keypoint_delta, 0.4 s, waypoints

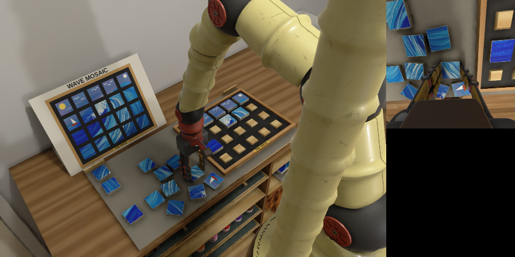R -40 901 704, 0 100 0, 81 0 59, 50. Base. Camera 940, -3 70 71, 100 5 0

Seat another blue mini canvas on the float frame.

R511460507508500499493499503 B500500500
